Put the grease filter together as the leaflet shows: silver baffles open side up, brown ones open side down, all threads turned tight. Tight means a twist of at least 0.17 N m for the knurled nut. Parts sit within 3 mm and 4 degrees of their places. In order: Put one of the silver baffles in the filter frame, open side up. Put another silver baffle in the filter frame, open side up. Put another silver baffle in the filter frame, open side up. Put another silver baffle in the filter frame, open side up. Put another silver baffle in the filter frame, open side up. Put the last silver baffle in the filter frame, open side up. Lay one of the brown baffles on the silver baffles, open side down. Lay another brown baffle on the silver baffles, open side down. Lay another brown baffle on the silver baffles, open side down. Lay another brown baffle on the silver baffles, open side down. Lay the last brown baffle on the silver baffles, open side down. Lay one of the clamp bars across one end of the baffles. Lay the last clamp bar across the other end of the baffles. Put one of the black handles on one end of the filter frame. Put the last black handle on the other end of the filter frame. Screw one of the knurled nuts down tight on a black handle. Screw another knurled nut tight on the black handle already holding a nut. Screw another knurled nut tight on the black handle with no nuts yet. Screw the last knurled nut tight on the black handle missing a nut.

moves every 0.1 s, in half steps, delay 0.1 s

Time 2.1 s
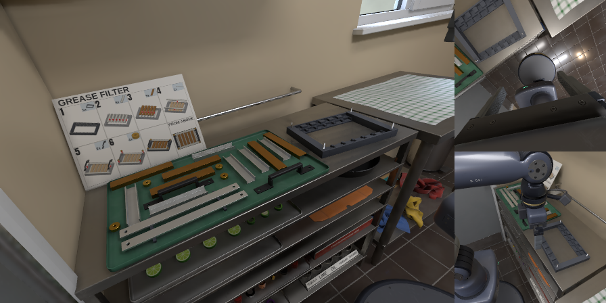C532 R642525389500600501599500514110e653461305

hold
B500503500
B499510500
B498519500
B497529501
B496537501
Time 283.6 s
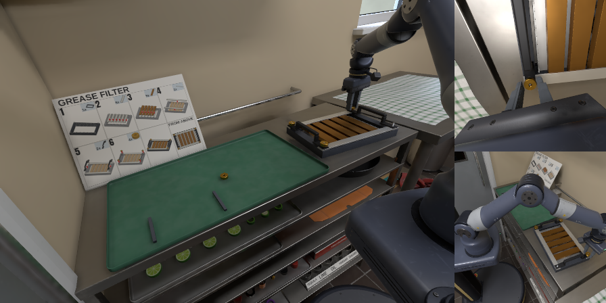C532 R623595464500600500422500437029e612502387

R501500499500390500500
R500500497501392501500
R500498497500388503500
R501498499499388501500
R501498499500390500500
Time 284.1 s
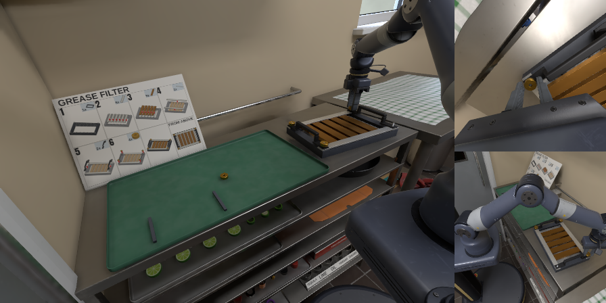C532 R624595464500600500516500401029e612502387

R500498497500392500500
R500498497500392500500
R499498499499390501500
R500498497499392501500
R501500499501392501500
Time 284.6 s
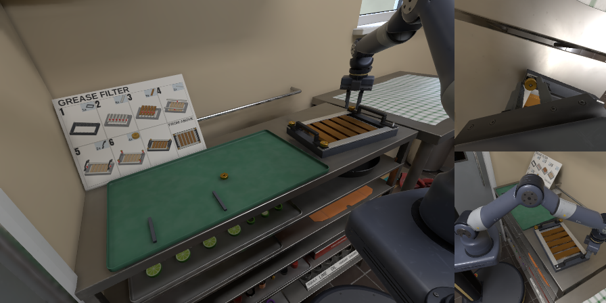C532 R623595464500600500589500454029e612502387

R501498499501392501500
R500498497500392500500
R500498497500390500500
R499498499500392500500
R500498500500388500500
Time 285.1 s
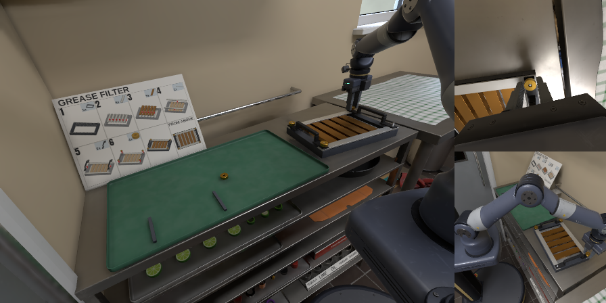C532 R624595464500600500584500554029e612502387

R501498499499390501500
R501498499499388501500
R500498497500390500500
R500500497500390500500
R500500497500390500500
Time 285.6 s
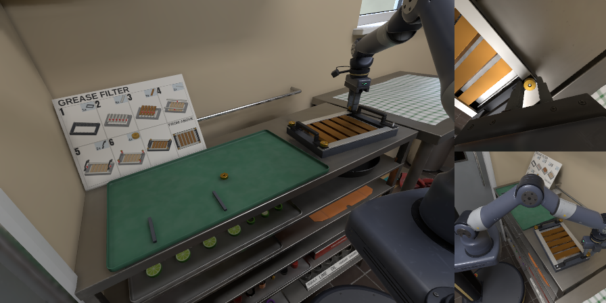C532 R624595464500600500496500600029e612502387

R501498499501390501500
R500498497500388503500
R501498499499398501500
R500498500500440500500
R500498497500478500500
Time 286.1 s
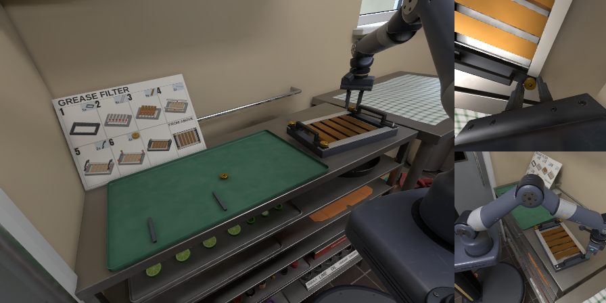C532 R624595464500600500415500552029e612502387

hold
R500498497500500500483
hold
hold
hold
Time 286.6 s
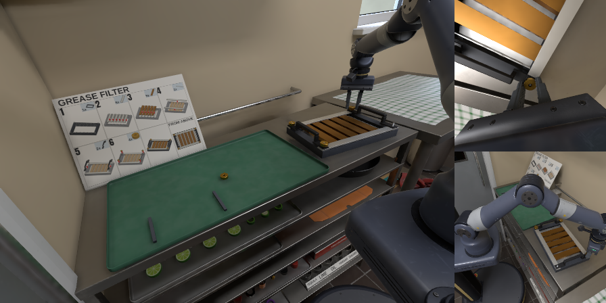C532 R624595464500600500413500549024e612502387

hold
hold
R501500499501546499500
R501500499501594499500
R501500499501608499500
R500500500501608499500
